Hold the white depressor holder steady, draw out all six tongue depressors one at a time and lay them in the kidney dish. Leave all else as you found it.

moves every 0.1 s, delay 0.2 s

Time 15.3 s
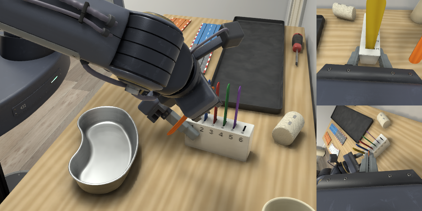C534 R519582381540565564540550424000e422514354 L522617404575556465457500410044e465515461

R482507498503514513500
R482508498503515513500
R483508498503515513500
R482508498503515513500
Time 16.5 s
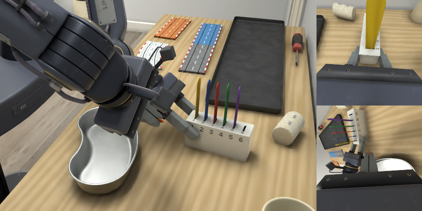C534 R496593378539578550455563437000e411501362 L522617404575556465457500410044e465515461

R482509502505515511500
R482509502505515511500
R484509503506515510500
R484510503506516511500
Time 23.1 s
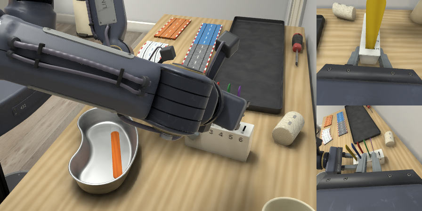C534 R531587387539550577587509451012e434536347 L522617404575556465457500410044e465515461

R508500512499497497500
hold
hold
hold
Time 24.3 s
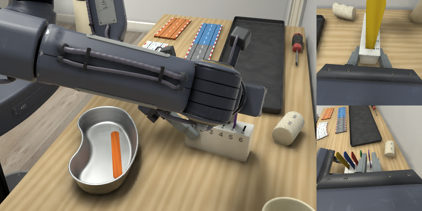C534 R538591396537550579591500458012e441540351 L522617404575556465457500410044e465515461

hold
R500499501500500500488
hold
hold
hold
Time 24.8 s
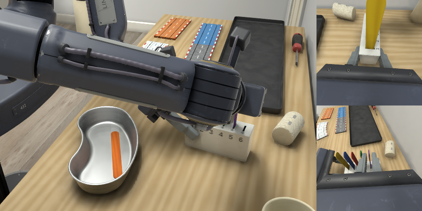C534 R538591397537550579591500458012e441541351 L522617404575556465457500410044e465515461

hold
hold
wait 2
R499491501
R499481501
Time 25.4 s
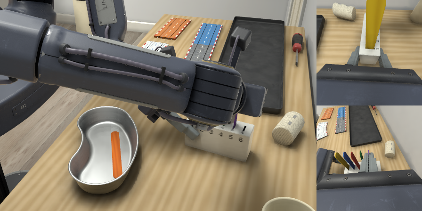C534 R538591397537550579591500458000e441541351 L522617404575556465457500410044e465515461

R499470501
R498464500
R491465492500501501500
R484473483500503503500
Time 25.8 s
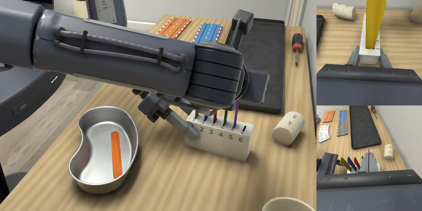C534 R538581396537550579591500458000e439535352 L522617404575556465457500410044e465515461

R479489480501506509500
R480501483502510514500
R482508488503512516500
R484508490503512515500
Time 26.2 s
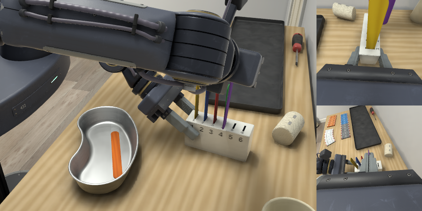C534 R531575389538552576586511450000e432528350 L522617404575556465457500410044e465515461

R485508492503513515500
R485508493502513515500
R484508494502513515500
R483508494502513515500
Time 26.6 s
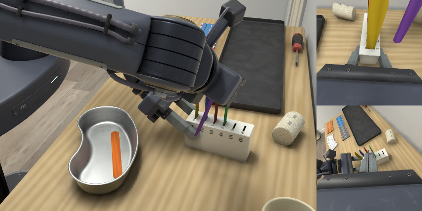C534 R524579385540558571569532435000e426523350 L522617404575556465457500410044e465515461

R483508494503514515500
R484508495503514514500
R484508495503514514500
R484508496502514513500
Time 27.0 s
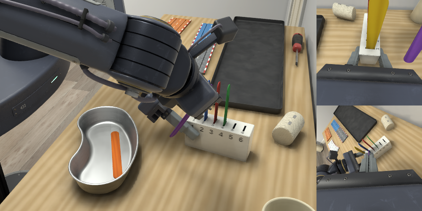C534 R518582383541563566549546426000e421517351 L522617404575556465457500410044e465515461

R483508496502514513500
R482508497503515513500
R483508497503515513500
R483508497503515513500
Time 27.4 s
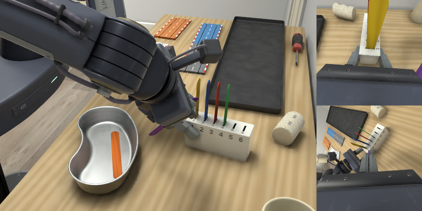C534 R512586381542568561524556421000e417511353 L522617404575556465457500410044e465515461

R483508497503515513500
R483508498504515513500
R483508499504515513500
R482509499504515512500
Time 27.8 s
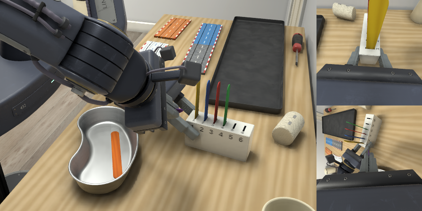C534 R505590379541572556496563422000e414507356 L522617404575556465457500410044e465515461

R482509499504516512500
R482508499504516512500
R482508500505516512500
R482508500505515511500
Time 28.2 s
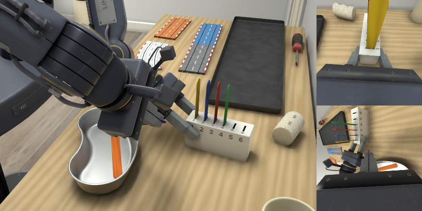C534 R498594378541576551468564430000e411503359 L522617404575556465457500410044e465515461

R482508500505515511500
R483508501505516511500
R483508502506516512500
R483508502506515511500
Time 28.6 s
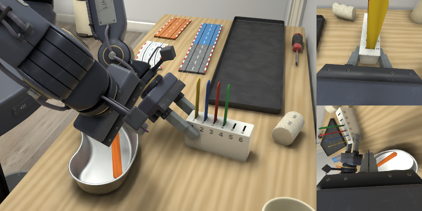C534 R491597378540578548444562445000e409501361 L522617404575556465457500410044e465515461

R482508502506515511500
R483508502506516511500
R483508502507516511500
R483509503507515511500
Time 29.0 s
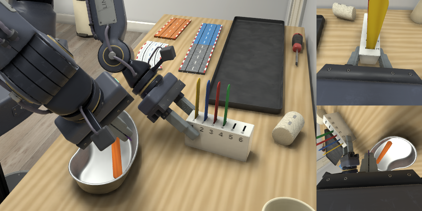C534 R484601379538580547424556465000e407499363 L522617404575556465457500410044e465515461

R482510504507515510500
R481511505507514510500
R482514505506511508500
R487515504504507505500
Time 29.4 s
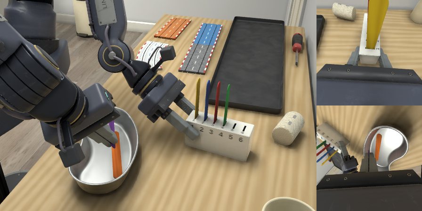C534 R477605380536580547412546489000e406498363 L522617404575556465457500410044e465515461

R493511503
hold
hold
R499498501
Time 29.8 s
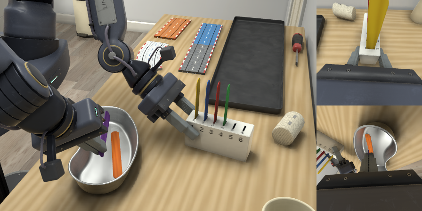C534 R474610381535580548409542496000e407500362 L522617404575556465457500410044e465515461

R499501501
R499512501
R500523501
R500524501
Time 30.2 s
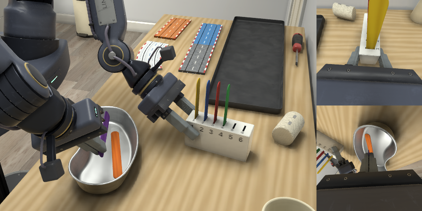C534 R474612381535580548410542496000e408501361 L522617404575556465457500410044e465515461

R500519500
R499511500
R499505501500501500512
hold
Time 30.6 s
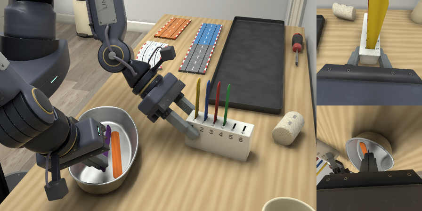C534 R474620381535580548410542496000e412506356 L522617404575556465457500410044e465515461

hold
R500500501
hold
hold
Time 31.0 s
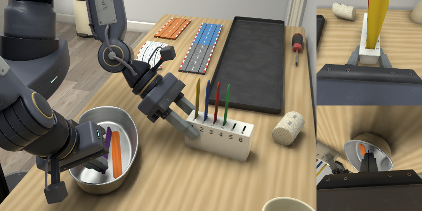C534 R474620381536580548409542497012e412506356 L522617404575556465457500410044e465515461

hold
hold
R502487501499499499500
R506476501499498498500
